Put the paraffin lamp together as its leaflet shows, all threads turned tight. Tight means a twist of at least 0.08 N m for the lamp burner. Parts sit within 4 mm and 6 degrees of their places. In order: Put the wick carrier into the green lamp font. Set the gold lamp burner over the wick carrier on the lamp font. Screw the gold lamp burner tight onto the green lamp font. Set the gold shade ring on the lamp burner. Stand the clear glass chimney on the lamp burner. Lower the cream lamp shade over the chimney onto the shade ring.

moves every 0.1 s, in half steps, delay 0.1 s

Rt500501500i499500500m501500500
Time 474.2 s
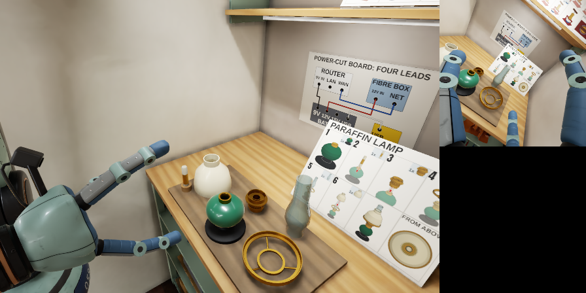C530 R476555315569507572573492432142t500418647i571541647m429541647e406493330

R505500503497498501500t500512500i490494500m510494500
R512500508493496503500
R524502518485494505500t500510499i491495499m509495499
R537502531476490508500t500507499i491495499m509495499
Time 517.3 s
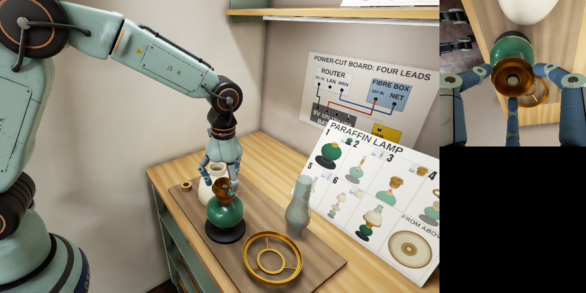C530 R504606381501600500600499508070t500457647i537521647m463522647e429503357

R500500500500390500500
R500500500499400502500
R500500500499418502500
R500500500500454500500
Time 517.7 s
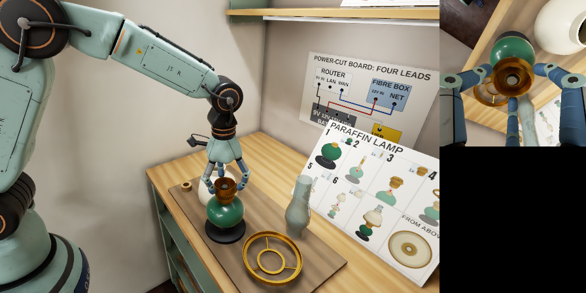C530 R504606381500600500565500576070t500457647i537521647m463522647e429504357

R500500500500484500500
hold
hold
hold
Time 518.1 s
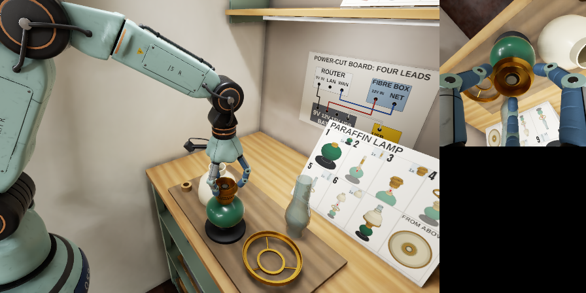C530 R504606381500600500554500584070t500457647i537521647m463521647e429504357

hold
R500502500
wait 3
Rt500512500i489494500m511494500
hold
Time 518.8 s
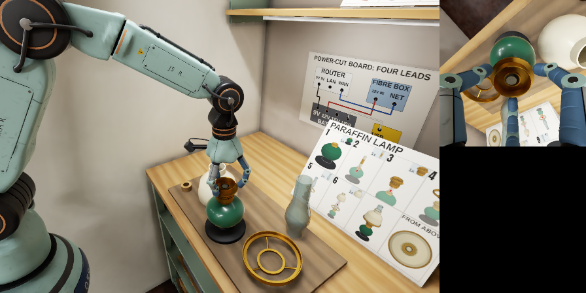C530 R504606381500600500554500584069t500458647i537521647m463521647e429504357

R500500500500502500500t500512500i489494500m510494500
Rt500503498i497498498m504497498
R500504500500516500500t500509496i489494495m512492495
R500508500500544500500t500516494i481489492m520487491
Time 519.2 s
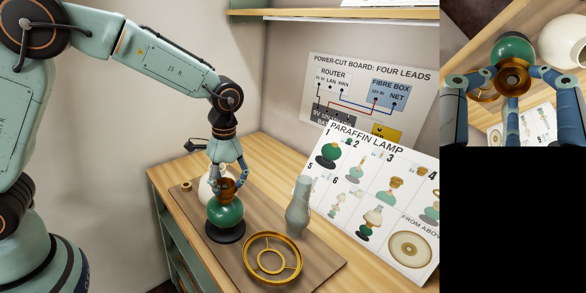C530 R504606380500600500556500583055t500464647i531517647m469518647e430504357

R500506500500570500500i481490492
R500506500500588500500t500516495
R500508500500598500500i482490493
R500508500502602501500
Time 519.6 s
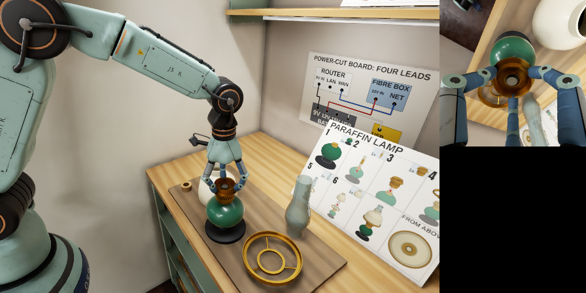C530 R504606380500600500587500549053t500465646i530517646m470518646e430504357

R500508500502602501500m518487492
R500508500502602501500
R500508500500602500500
R500508500500602500500
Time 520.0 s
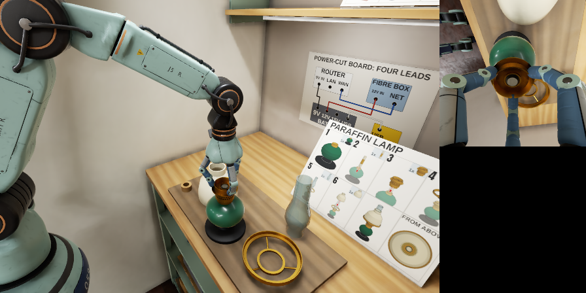C530 R504606380501600500594500466053t500465646i530517646m470518646e429504357

R500508500500588500500
R500508500502564501500
R500508500500544500500
R500510500500534500500
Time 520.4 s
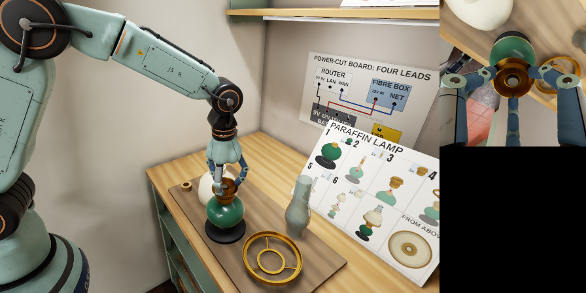C530 R504606380501600500560500420053t500465646i530516646m470518646e430504357

R500508500500528500500
R500508500500522500500
R500510500500518500500m517486493
R500510500500516500500
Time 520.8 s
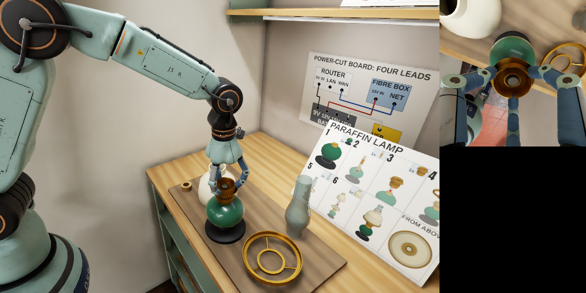C530 R504607380501600500544499410053t500465646i530516646m471518646e429504357

R502510501500516500500
R502508501500514500500
R500510500502512501500
R500510500502510501500
